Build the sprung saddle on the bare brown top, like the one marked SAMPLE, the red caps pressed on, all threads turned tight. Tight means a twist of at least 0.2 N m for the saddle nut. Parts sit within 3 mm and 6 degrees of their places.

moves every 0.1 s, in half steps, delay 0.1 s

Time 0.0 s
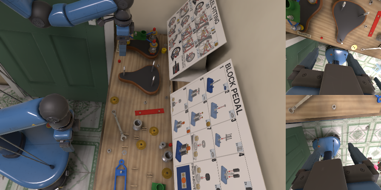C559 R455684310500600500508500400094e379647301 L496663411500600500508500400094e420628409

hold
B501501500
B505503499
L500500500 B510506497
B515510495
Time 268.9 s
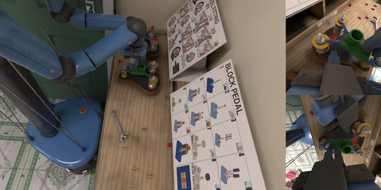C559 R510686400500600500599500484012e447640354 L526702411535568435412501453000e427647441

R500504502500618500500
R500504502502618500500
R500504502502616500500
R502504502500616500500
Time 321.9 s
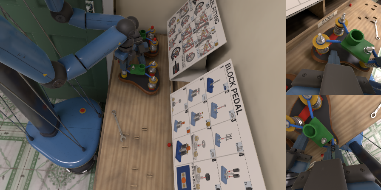C559 R500688401500600500429500429013e439643351 L526702411535568435412501453000e427647441

R500502500500618500500
R500502500500618500500
R500502500500618500500
R500502500500618500500
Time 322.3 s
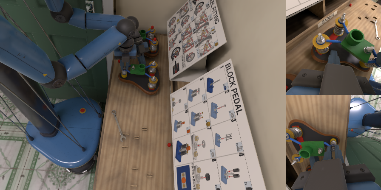C559 R500688401500600500401500511013e439643351 L526702411535568435412501453000e427647441

R500502500500610500510
R500502500500570500504
hold
R500500500500504500500
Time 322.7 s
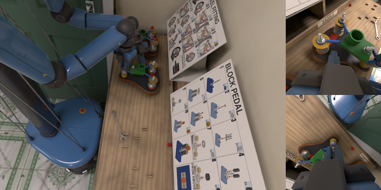C559 R500688401500600500420500560018e439643351 L526702411535568435412501453000e427647441

hold
hold
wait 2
R502500500500450500500
R502500500500400500500
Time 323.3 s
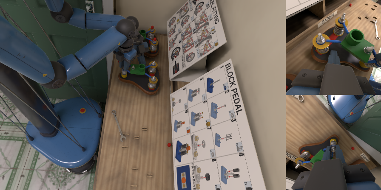C559 R500688401500600500417500556017e439643351 L526702411535568435412501453000e427647441

R502500500500384500500
R502500502500382500500
R500500502500382500500
R500502500500382500500
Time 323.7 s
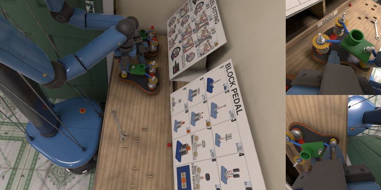C559 R500688401500600500404500472017e439643351 L526702411535568435412501453000e427647441

R500502500500382500500
R502500500500382500500
R502500500500382500500
R502500500500382500500
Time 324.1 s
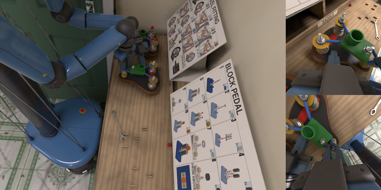C559 R500688401500600500461500408017e439643351 L526702411535568435412501453000e427647441

R500500500498382500500
R500500500498382500500
R502500500500382500500
R502500500500382502500
